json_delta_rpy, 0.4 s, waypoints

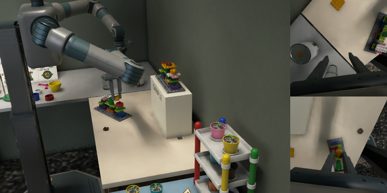R 402 -72 133, 0 0 -100, -99 -13 0, 30. L 505 249 177, 0 0 -100, -61 -79 1, 80. Base. Camera 109 -1808 911, 24 88 -41, 96 -28 -5

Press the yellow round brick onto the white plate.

{"right": {"position": {"x": -46.1, "y": 116.5, "z": 1.9}, "rotation": {"roll": 0.2, "pitch": 0.1, "yaw": 15.4}, "grip": 0.00}, "left": {"position": {"x": -0.1, "y": 0.5, "z": 0.0}}, "base": {"forward": 0.1, "left": -0.1, "turn_left": 0.0}}
